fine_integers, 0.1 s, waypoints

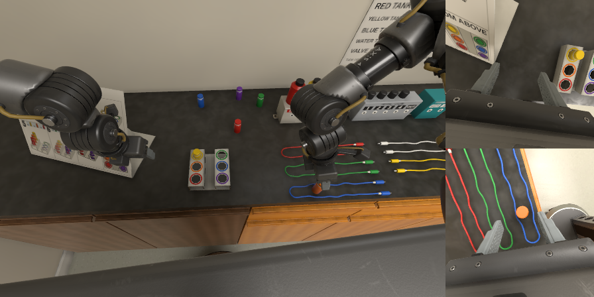R 347 -338 101, -7 -38 -92, -99 17 0, 62. L 457 201 147, 34 -6 -94, -15 -99 0, 70. Base. Head -7 56. Camera 121 -9 642, 55 -7 -83, -12 -99 0
34746,-33773,10128,18167,-21483,3650,6227,45750,20094,14666,30560,-2284,5363,6973,0,0,0,-1207,9794

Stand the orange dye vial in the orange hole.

33876,-35579,8671,17345,-22083,3532,6227,45755,20099,14667,30564,-2284,5364,6973,-3,-1,-2,-1206,9761
